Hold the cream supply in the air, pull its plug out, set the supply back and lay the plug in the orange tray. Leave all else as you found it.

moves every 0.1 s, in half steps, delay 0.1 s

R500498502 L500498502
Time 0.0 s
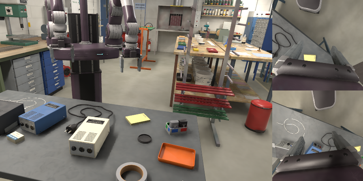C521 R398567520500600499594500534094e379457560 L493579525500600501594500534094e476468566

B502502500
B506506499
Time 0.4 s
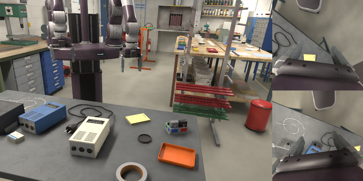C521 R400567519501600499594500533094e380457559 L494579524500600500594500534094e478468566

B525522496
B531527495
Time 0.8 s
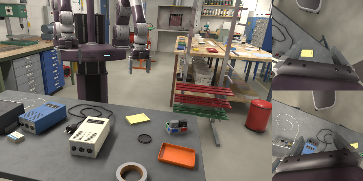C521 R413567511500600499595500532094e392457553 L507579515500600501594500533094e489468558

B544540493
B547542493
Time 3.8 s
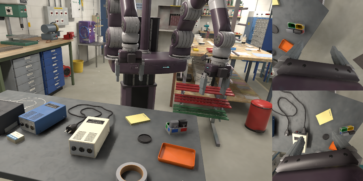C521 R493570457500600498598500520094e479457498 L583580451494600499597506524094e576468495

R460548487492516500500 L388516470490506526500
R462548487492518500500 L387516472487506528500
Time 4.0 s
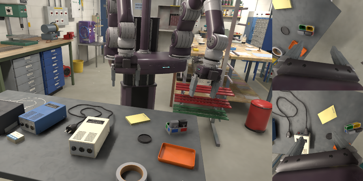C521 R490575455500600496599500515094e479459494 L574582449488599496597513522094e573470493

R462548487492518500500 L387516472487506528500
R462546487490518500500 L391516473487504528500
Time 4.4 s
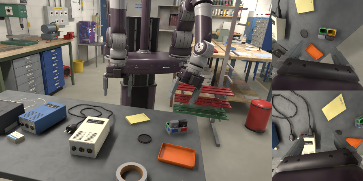C521 R480587451500599490600500500094e477465485 L547587441467594488592534516094e566475488

R462548487492518500500 L388514470487506528500
R464544486491516502500 L391514473489506528500
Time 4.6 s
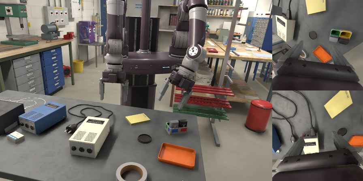C521 R476592449499599487600500493094e476469480 L535589438458590486589543513094e562478486

R468538488491516502500 L389512472487506528500
R479522495 L389512472487504528500
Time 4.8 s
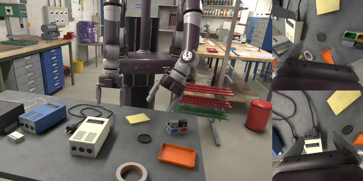C521 R473596448498599485599500488094e474474479 L526590435452586484586550510094e558483484

R490508498498504500500 L391512473487504528500
L393512473487504528500
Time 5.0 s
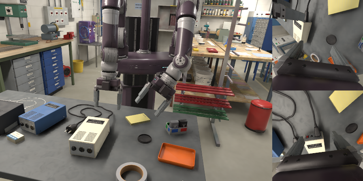C521 R470599447497599483599500484094e472478481 L511592431442579481580560506094e554488482

L392512471487504528500
L391510473488506526500
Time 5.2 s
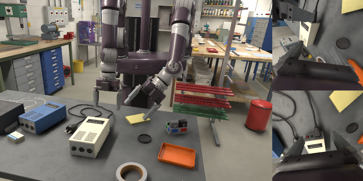C521 R470600446498599483599500484094e472478479 L502594429436574479575566503094e549494480

L395510476488506526500
L399510477488504526500
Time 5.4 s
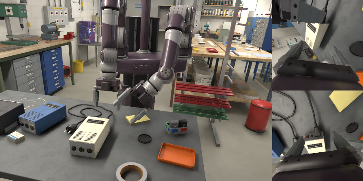C521 R470600446497599483599500484094e472478480 L487596424427565478567574497094e544501478

L408510479490504524500
L440504486492502517500
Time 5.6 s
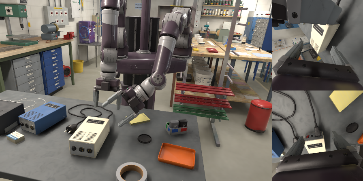C521 R470600446497599483599500484094e472478480 L479597422423559477562578494094e540509477

L475500494496500509500
hold
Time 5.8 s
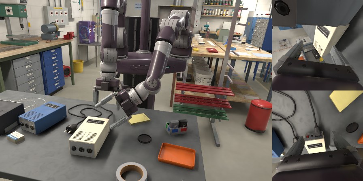C521 R470600446498599483599500484094e472478480 L471598420419553477556582491094e537515476

L500496502
hold
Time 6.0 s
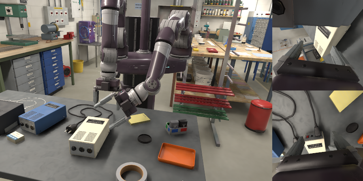C521 R470600446497599483599500484094e472478480 L471598420418552476555583491094e536515476

hold
L502498500
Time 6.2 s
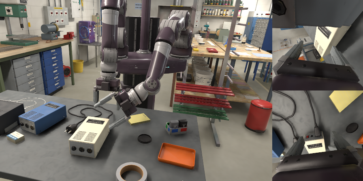C521 R470600446497599483599500484094e472478480 L470598420418552476555583491094e536515476

hold
R503498505
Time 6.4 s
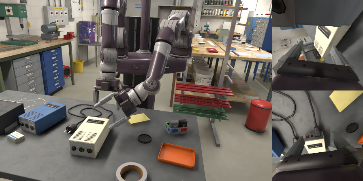C521 R470600446498599483599500484094e472478480 L470598420418552476555583491094e536516476

R503496505
hold
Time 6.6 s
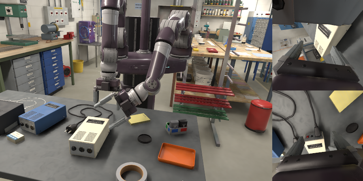C521 R470600447498599483599500484094e472478480 L470598420418552476555583491094e536516476

hold
hold
R501518496500502502472
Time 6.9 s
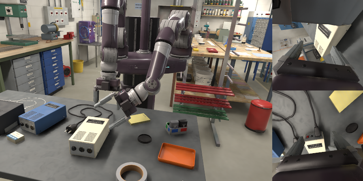C521 R470599447498599483599500484094e472478480 L470598420418552476555583491094e536516476

R498536489500502502460
R497542487498500500460
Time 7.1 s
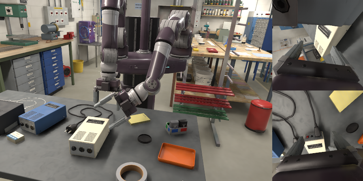C521 R470600446497599483599500483094e472480481 L470598420418552476555583491094e536516476

R499540487498500500486
R500538492
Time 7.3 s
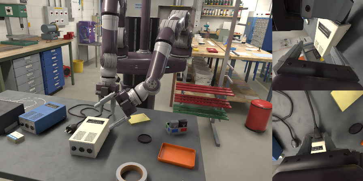C521 R470605445497599483598500483043e472485478 L470598420418552476555583491094e536516476

R499536496
R500534500
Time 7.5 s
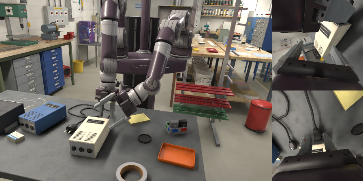C521 R470610443497599483598500483040e472489477 L470598420418552476555583491094e536516476

R500530500
R502518500
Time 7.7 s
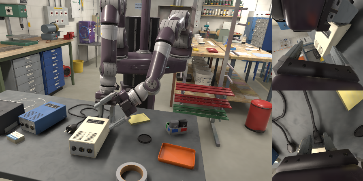C521 R469614443497599483598500483040e472493477 L470598420418552476555583491094e536516476

hold
hold
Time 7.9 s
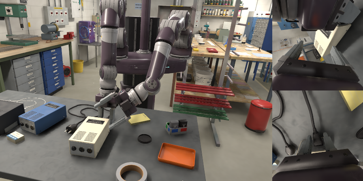C521 R469617442497598483598500483040e472496476 L470598420418552476555583491094e536516476

R500496502500500500460
R500498502
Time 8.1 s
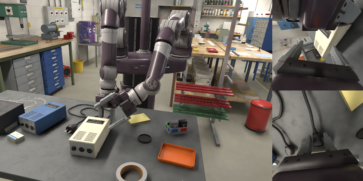C521 R469618442497598483598500483040e472496477 L470598420418552476555583491094e536516476

hold
hold
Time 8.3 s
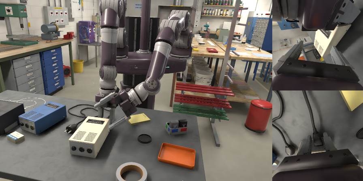C521 R469617442497598483598500483040e472496476 L470598420418552476555583491094e536516476

hold
hold
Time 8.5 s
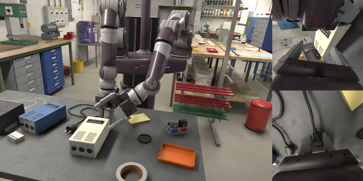C521 R469618442497598483598500483035e472496476 L470598420418552476555583491094e536516476

hold
hold
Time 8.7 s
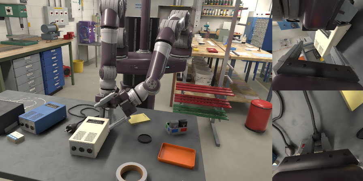C521 R469618442497599483598500483027e472496476 L470598420418552476555583491094e536516476

R502492500498498491500 L500500502
R500486502496500483500 L498502502
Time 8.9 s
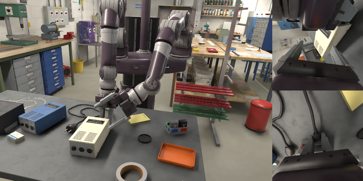C521 R469617442498599483599499483027e472496476 L470598420418552476555583491094e536516476

R493482503494502474500 L494506499
R491476502493502468500 L492508500498500500496
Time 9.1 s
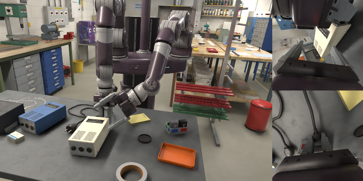C521 R469616442505598482598492483027e469492468 L470599419418552476555583491094e536516476

R489476504492502463500 L490510500
R489476504492502461500 L488510499
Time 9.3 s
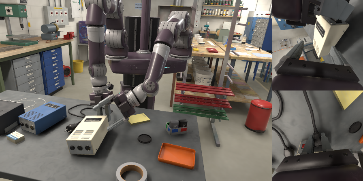C521 R467614443518596480596479484027e461490461 L469600419418552476556583491090e535517475

R487476503492502461500 L488512497
R487478503492502461500 L488512497
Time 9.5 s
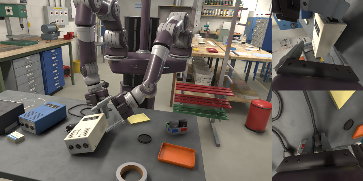C521 R466612443532592478592464485027e451490460 L467601418418552476556582490090e534519475

R485482503492502463500 L494508499
R485484503493502468500 L498502500
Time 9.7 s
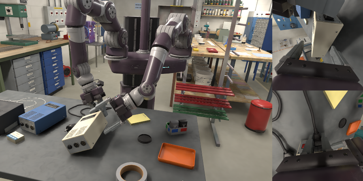C521 R464610443545586476586451486027e442491460 L466603418418552476556583491090e534521475

R491490502496502483500 L500498502
R498494502497502495500
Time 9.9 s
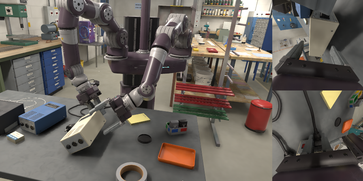C521 R462609444554580474580442486027e434493462 L465603417418552476556583490090e533522475

hold
hold
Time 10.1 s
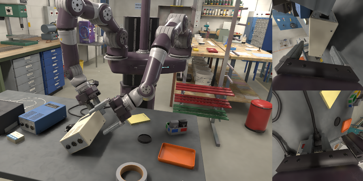C521 R462609444554580474580441486027e433494462 L465603418418552476556583491090e533522475

hold
hold
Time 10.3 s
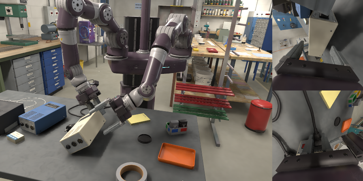C521 R462609444554580473580442486027e433494463 L465603418418552476556583491090e533522475

L501496504
hold
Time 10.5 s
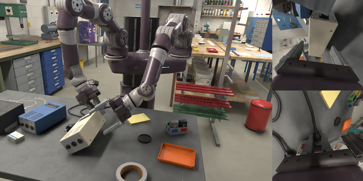C521 R462609444554580473580441486027e433494463 L465603418418552476556583491090e533522475

L503496505
hold
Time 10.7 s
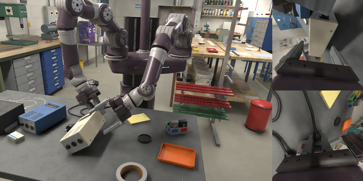C521 R462609444554580473580441486027e433494463 L465603418418552476556583491090e533522475

hold
hold
L482510498
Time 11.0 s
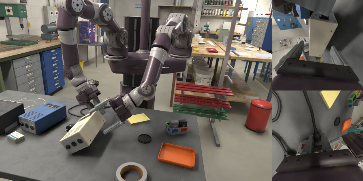C521 R462609444554580473580441486027e433494463 L465603418418552476556583491090e533522475

L463522491
L457528490
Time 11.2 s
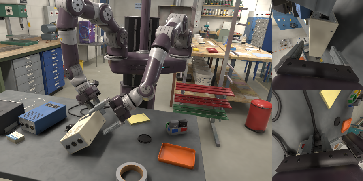C521 R462609444554580473580441486027e433494463 L465603418418552476556583491090e532523475

L457526490
L463522491
